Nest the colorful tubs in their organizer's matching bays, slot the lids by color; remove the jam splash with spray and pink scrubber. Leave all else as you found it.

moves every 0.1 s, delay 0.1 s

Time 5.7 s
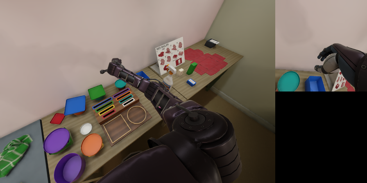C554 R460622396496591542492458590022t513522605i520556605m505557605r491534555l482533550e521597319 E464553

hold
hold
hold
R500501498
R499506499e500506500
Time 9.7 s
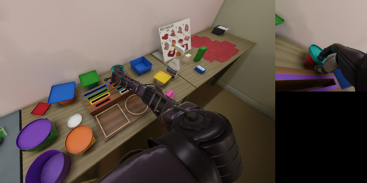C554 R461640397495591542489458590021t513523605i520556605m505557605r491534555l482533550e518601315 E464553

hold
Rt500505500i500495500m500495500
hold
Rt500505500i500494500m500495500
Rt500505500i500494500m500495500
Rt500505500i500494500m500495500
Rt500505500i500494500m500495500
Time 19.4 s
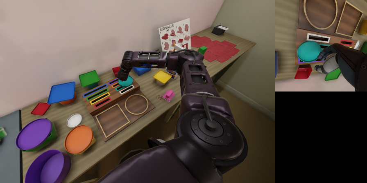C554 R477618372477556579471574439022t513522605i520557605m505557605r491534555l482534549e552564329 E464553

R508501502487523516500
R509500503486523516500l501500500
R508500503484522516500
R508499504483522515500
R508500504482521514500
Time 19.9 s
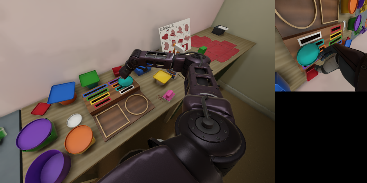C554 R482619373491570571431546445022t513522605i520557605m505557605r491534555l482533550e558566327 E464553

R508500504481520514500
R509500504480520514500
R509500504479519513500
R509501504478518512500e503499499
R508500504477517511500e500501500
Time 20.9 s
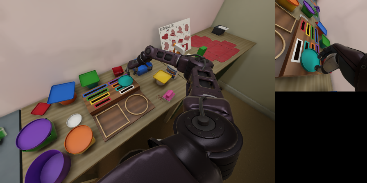C554 R490621377486598512401487492022t513522605i520557605m505557605r491534555l482533550e560569325 E464553

R502500501492504502500
R500500499496502501500
hold
hold
hold
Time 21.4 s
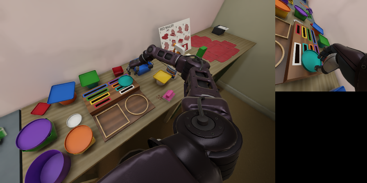C554 R492621377483598500402483501022t513522605i520557605m505557605r491534555l482533550e559570326 E464553

R500510499
R499521498
R499529498
R499531498
R499527499
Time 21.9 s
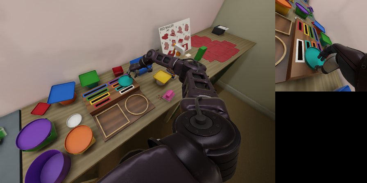C554 R492630377483598500402483501022t513522605i520557605m505557605r491534555l482533550e557573325 E464553

R499521499
R500511499
hold
hold
hold
hold
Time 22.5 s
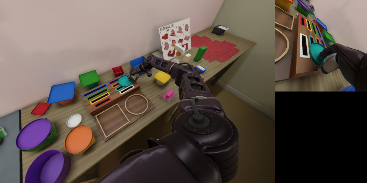C554 R492637377483598500402483501022t513522605i520557605m505557605r491534555l482533550e554578325 E464553

hold
hold
R499498500
hold
R499499499
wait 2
R500501499
R500503499
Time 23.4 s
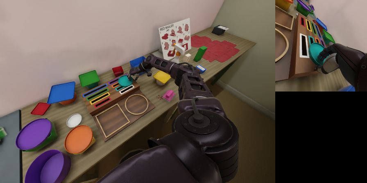C554 R491637377483598500402483501022t513522605i520557605m505557605r491534555l482533550e554578325 E464553

R500505498
R500505498
R500499499
R499499499
hold
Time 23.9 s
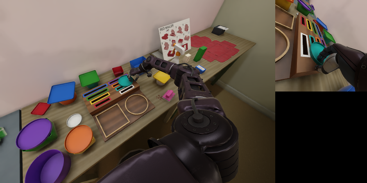C554 R492638377483599500401483501021t512523604i520557605m505557605r491534555l482533550e553579325 E464553

hold
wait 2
Rt500505500i500496500m500495500
hold
Rt500505500i500496500m500495500
Rt500505500i500495500m500495500
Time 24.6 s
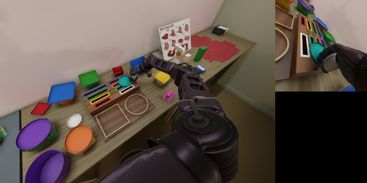C554 R492638377483598500402483501014t513526605i520553605m505552605r491534555l482533550e553579325 E464553

Rt500505500m500495500
Rt500505500i500495500m500495500
Rt500505500i500495500m500495500
Rt500505500i500495500m500495500
Ri500495500m500497500
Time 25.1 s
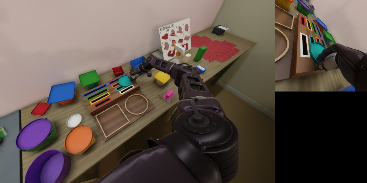C554 R491638377483598500402483501001t513532605i520547605m505546606r491534555l482533550e553579325 E464553

Rt500505498i499498499m500498498
Rt501511496i498496498m499496497r500500498l500500499
Rt502516493i498494497m499493496l500500498
R500500499501500500500r500500497
Ri498492497m500492496l501500498
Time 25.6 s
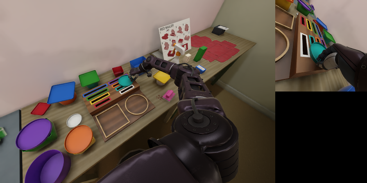C554 R492638377483598500402483501000t513534604i520546605m505545605r491534554l482533548e553579325 E464553

Rr500500498l501500498
Rr500500498
Rt501515494r500500498l500500498
hold
Ri499493497r500500498l500500498
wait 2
R499488498501500500500r500501498l500501499
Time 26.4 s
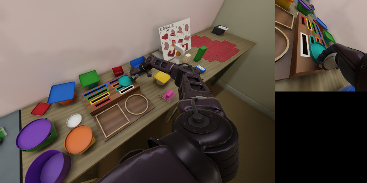C554 R492638377483598501402483501000t513534604i520545605m506545605r492533549l482533544e554579325 E464553

R499477497503499500500
R497471496509495499500
R496473494515492498500
R493476493521488497500
R493478492524486496500
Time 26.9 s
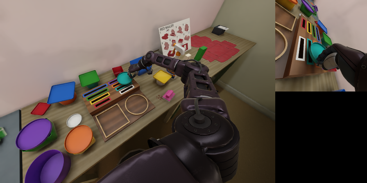C554 R491628376484598514401485491000t513534604i520545605m506545605r492534548l482534543e559574324 E464553

R492479491526485494500
R492479491526484493500
R492479492526484492500
R493480492525484492500
R493480492525484491500
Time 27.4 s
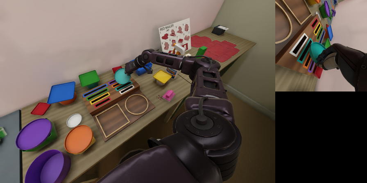C554 R487617374486585551407506463000t513534604i520545605m506545605r492534548l482534543e566568323 E464553

R493481492524483489500
R493482493524483488500
R492484493523483488500e500490502
R493487493522483487500e499492502
R493489493522483486500
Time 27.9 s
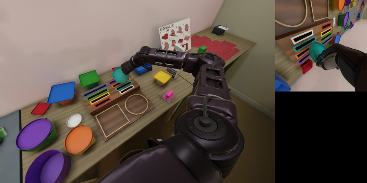C554 R484608372481561577425541448000t513534604i520545605m506545605r492534548l482534543e567564323 E464553

R493492493521483485500
R493494493520482484500
R493495494520482484500
R494496495519482483500
R494497495518482482500
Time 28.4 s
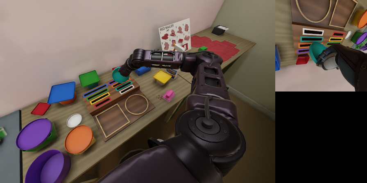C554 R480604369469538587456575451000t513534604i520545605m506545605r492534548l482534543e565563325 E464553

R494496494517482482500
R494496495516482482500
R494496495515482481500
R494496496514483482500
R495496496511485484500
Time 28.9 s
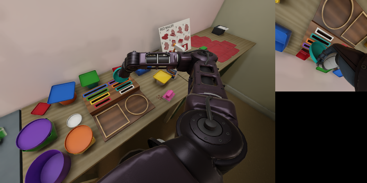C554 R477602367452527583496595468000t513534604i520545605m506545605r492534548l482534543e561562326 E464553

R496496497508489488500
R497498497505492492500
R498499498503496496500
hold
hold
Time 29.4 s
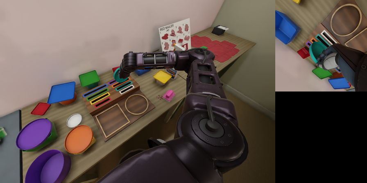C554 R475601366443526578516597479000t513534604i520545605m506545605r492534548l482534543e559561328 E464553

R499507500497500498500
R498515501495499496500
R497521502493499495500
R497521502493499496500
R497518502495499496500
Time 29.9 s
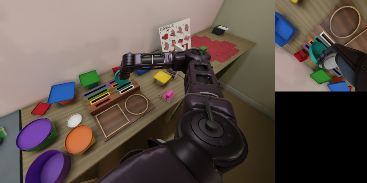C554 R475607367444534576520594472000t513534604i520545605m506545605r492534548l482534543e557562328 E464553

R497514503497499497500
R496510503
R496507504499500500500
R496506504
R496506504
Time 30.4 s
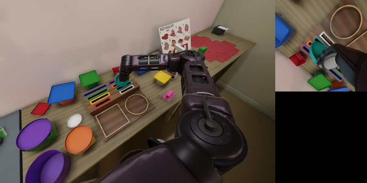C554 R473614369445539573524592469000t513534604i520545605m506545605r492534548l482534543e553564329 E464553

R497506502
R499505500
R500503499
R500501499
hold
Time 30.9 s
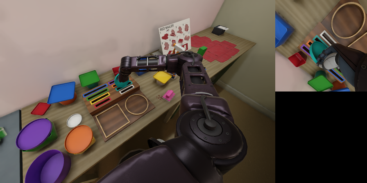C554 R472616370445539573523592468000t513534604i520545605m506545605r492534548l482534543e552566329 E464553

hold
R501501497502500501500
R502502495504500502500t501514495i499494498m498491496r500501500l500501499
R503502495505500503500
R503502495505500503500
R503502494505500503500t502515494m500494496r500501499
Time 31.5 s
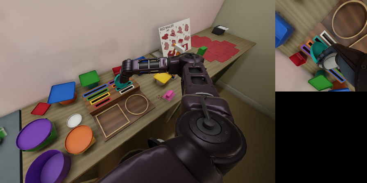C554 R473617369444534575521594473000t513534605i520545605m505544605r492535548l482535543e553567329 E464553

R503503494505500504500
R503503494505500504500
R503503494505500503500
R503504494505500504500
R503507494505500504500
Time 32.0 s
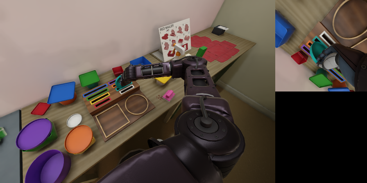C554 R475618367442524578515597481000t513534604i520545605m506544605r492536547l482535542e557569327 E464553

R503511494505500504500
R503515494505500503500
R502517495
R502516496
R500510498
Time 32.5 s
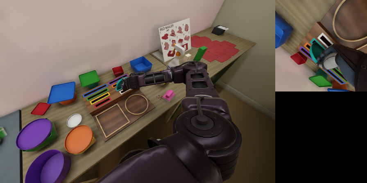C554 R476625365441516579510599488000t513534604i520545605m506544605r492536547l482535542e559573325 E464553

hold
R500500499
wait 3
Rt501511496i499495498m499494498
Rt500504499i500498499m500498499
Rt500499500i500501500m500501500
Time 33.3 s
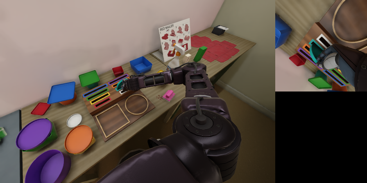C554 R477627365441516579510599488000t513534604i520546605m506545605r492536547l482535542e559574324 E464553

Rt500497500i500503500m500503500
Rt500495500i500505500m500505500
Rt500493500i499507500m500507500r500500503l500499503
Rt500495500i499505500m500505500r500499503l500499502
Ri499502500r500498506l501498505
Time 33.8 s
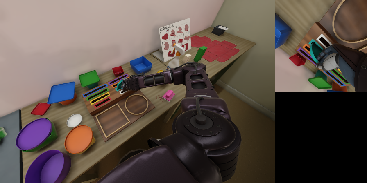C554 R477627365441516579510599488009t513529605i521551605m506550605r492536547l482535543e559574324 E464553

R500499498r500500504l500499502
R505496491r500500503l501498503
R510492484r500500502l500499502
R512483483r500499502
R508475486499500501500l500500501
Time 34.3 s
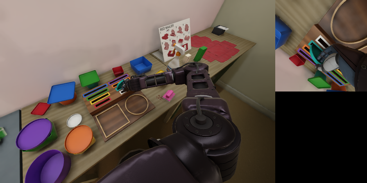C554 R479625362441516579510599488014t513526605i520553605m506553605r492534553l482532548e562573324 E464553

R496475486496504506500r500500501l500500501e504488502
R485480483492509511500e494495505
R476489480488513516500e486507505
R472495478485514518500l500501501e482513504
R471499477483515519500e479515504
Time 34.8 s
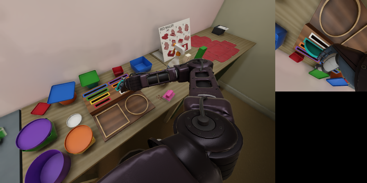C554 R476615354447517583495597478014t513526605i520553605m506553605r492534555l482532549e562571325 E464553

R471499478483515518500
R470499478482515517500
R470499478481515517500
R470499477480515517500
R471499478480515516500
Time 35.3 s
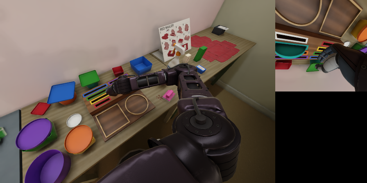C554 R462615344463529588459580456014t513526605i520553605m506553605r492534555l482533550e550578326 E464553

R471500478480515515500
R472501478479515514500
R472503478478515513500
R471505479478515513500
R471508480478515512500
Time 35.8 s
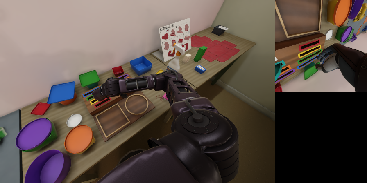C554 R449616333476552582429548448014t513526605i520553605m506553605r492534555l482533550e538587325 E464553

R472509480477514511500
R472511479477514510500
R472513479477514510500
R472514480476514509500
R472515480475514508500
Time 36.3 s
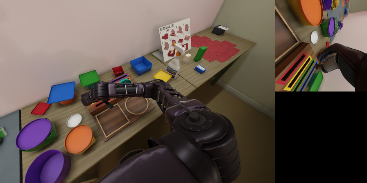C554 R435622323482577561411514456014t513526605i520553605m506553605r492534555l482533550e526597319 E464553

R473515481475514507500
R473515481476515506500
R473515481475515505500
R473514481476514504500
R476513483478512503500
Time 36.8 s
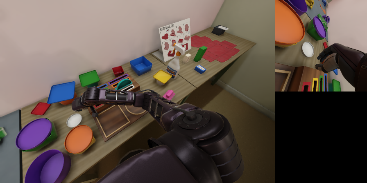C554 R422631313484595528403489480014t513526605i520553605m506553605r492534555l482533550e516606309 E464553

R480512485481510502500
R485508489486507502500
R490505492491505501500
R494503496495503501500
R498501498
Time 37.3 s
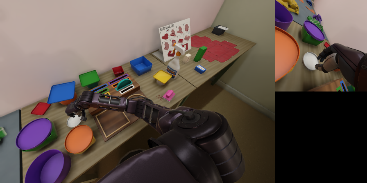C554 R413636306483599501401483500014t513526605i520553605m506553605r492534555l482533550e508609303 E464553

R500500499500500500500
hold
hold
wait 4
R499511499t500496500i500504500m500504500
R498522500
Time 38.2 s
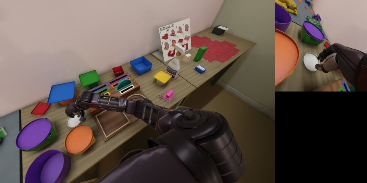C554 R412636305483599500402483501014t513526605i520553605m506553605r492534555l482533550e508610302 E464553

R498531499
R499531499
R500528499
R500521499
R500512499
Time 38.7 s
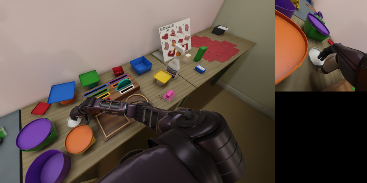C554 R412649306483599500401483501022t513522605i520557605m506557605r492534555l482533550e508612299 E464553

R500505499
hold
hold
R499500499
R499502499
R500504499
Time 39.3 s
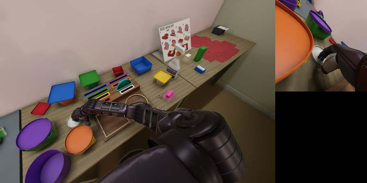C554 R412653305483599500402483501022t513522605i520557605m506557605r492534555l482533550e508613298 E464553

R500506499
R500506499
R500500499
Rt500499500
R499499500
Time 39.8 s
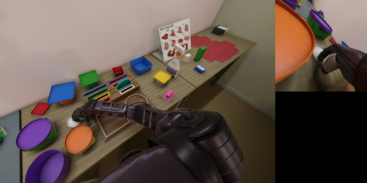C554 R412653305483599500401483501021t513523604i520557605m506557605r492534555l482533550e508613298 E464553

hold
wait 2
Rt500505500i500495500m500495500
hold
Ri500495500m500495500
Rt500504500i500494500m500494500
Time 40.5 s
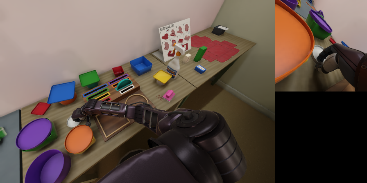C554 R412653305483599500401483501015t513525604i520553606m506553605r492534555l482533550e508613298 E464553

Rt500504500i500495500m500494500
Rt500504500i500494500m500494500
Rt500504500i500494500m500494500
Rt500504500i500494500
Rt500501500i500498499m499498499
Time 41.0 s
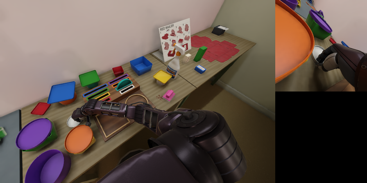C554 R412653306483599500402483501002t513530605i520546606m506545606r492534555l482533550e508613298 E464553

Rt500507498i499496498m499497498l501500499
R500501499t501513495i499496498m499495497r500500497l501500498
Rt502517493i499496497m499493496
Ri499497498l500500498
Rt502517494i498493497m500491496r500500498l500500498
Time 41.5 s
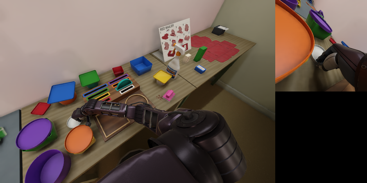C554 R412653305483599500402483501000t512531604i520543606m505544605r492534553l482533548e508613298 E464553

Rt502515495i498491497m500491496r500500498
R499500499
R499501499500501500500r499500498l500500498
hold
Rt502516494r500500498
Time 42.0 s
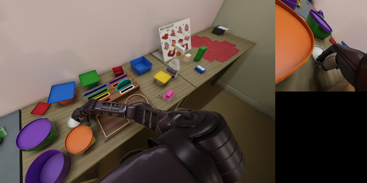C554 R412653305483598500402483501000t513531605i521543606m506543605r492534550l482533546e508613298 E464553

Rr500501498l500501498
hold
hold
R501489500501499500500
R502477500502499500500
R504467502505498500500m499492496r500501499l500501499
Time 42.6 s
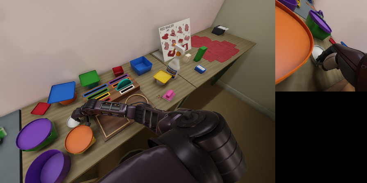C554 R412651306483598501402483501000t513531605i521543606m506543606r492535548l482534543e508613298 E464553

R508462504508496499500
R515455509514492498500
R520448512518490497500
R523445514521488496500
R524443515522487495500e511465537
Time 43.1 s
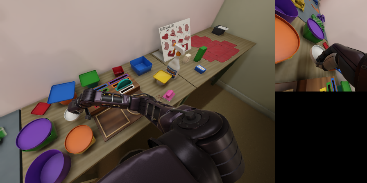C554 R419629310484597520402486487000t513531605i521543606m506543606r492535547l481535543e512608306 E464553

R525443516524486494500e513448546
R527446517524485493500e516433549
R529453518524485492500e519428542
R530461519524485490500e522432532
R530472519524484489500e523441522
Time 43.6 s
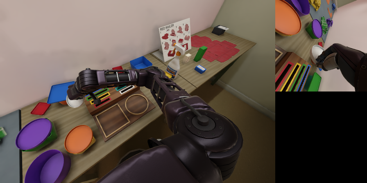C554 R432603320485583553408507462000t513531605i521543606m506543606r492535547l481535543e519582326 E464553

R530481519524484488500e524453514
R529491519523484488500e526469508
R529496520522484487500
R530500520522483487500
R530501520522483486500
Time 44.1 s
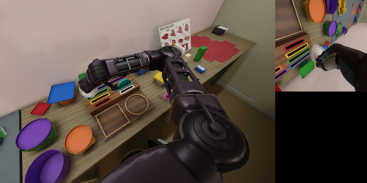C554 R446596331480560577426542448000t513531605i521542606m506543606r492535547l481535543e531562333 E464553

R530503520521483485500
R530504520520483484500
R530506521519483483500
R531508521518483483500
R531510522518482482500
